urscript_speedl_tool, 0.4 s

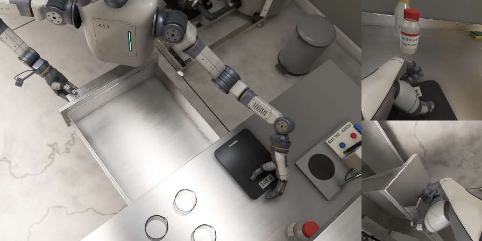R -305 1247 641, 89 0 -45, -2 100 -4, 44, tips 15 17 125, 21 76 125, 4 76 125, -13 77 122, -28 79 110. L 380 1147 275, -58 69 -44, -60 0 80, 59, tips 15 -10 124, 21 -85 125, 4 -85 125, -12 -85 122, -27 -87 109. Camera 2018, 8 91 41, 100 -9 0

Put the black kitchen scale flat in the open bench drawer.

speedl(in_tool([0.000, 0.000, 0.000, 0.00, 0.00, 0.00]), a=5) # right
rq_move(137) # right
set_thumb([0.000, 0.000, 0.000]) # right
set_index([0.000, 0.000, 0.000]) # right
set_middle([0.000, 0.000, 0.000]) # right
set_ring([0.000, 0.000, 0.000]) # right
set_little([0.000, 0.000, 0.000]) # right
speedl(in_tool([0.014, 0.124, 0.014, -0.18, 0.00, 0.18]), a=5) # left
rq_move(95) # left
set_thumb([0.000, 0.000, 0.000]) # left
set_index([0.000, 0.000, 0.000]) # left
set_middle([0.000, 0.000, 0.000]) # left
set_ring([0.000, 0.000, 0.000]) # left
set_little([0.000, 0.000, 0.000]) # left
